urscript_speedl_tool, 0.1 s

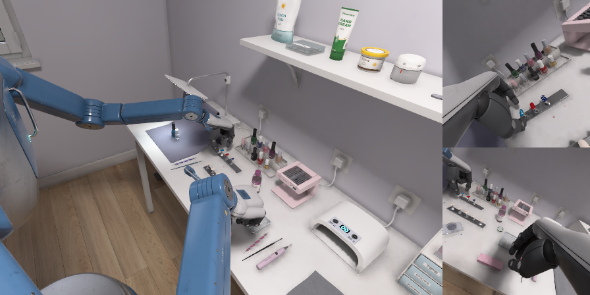R 61 661 532, -10 98 15, 82 0 57, 9, tips 22 51 177, 34 81 178, 9 81 178, -14 57 94, -30 56 85. L 30 720 1006, 7 100 5, -82 9 -56, 24, tips 21 -35 176, 22 -98 178, 9 -61 106, -14 -57 93, -31 -55 84. Camera 779, 2 59 81, 100 -3 0

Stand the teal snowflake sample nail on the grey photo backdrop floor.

speedl(in_tool([0.000, 0.000, 0.000, 0.00, 0.00, 0.00]), a=5) # right
rq_move(239) # right
set_thumb([0.000, 0.000, 0.000]) # right
set_index([0.000, 0.000, 0.000]) # right
set_middle([0.000, 0.000, 0.000]) # right
set_ring([0.000, 0.000, 0.000]) # right
set_little([0.000, 0.000, 0.000]) # right
speedl(in_tool([0.000, 0.002, 0.059, 0.00, 0.00, 0.00]), a=5) # left
rq_move(211) # left
set_thumb([0.000, 0.000, 0.000]) # left
set_index([0.000, 0.000, 0.000]) # left
set_middle([0.000, 0.000, 0.000]) # left
set_ring([0.000, 0.000, 0.000]) # left
set_little([0.000, 0.000, 0.000]) # left
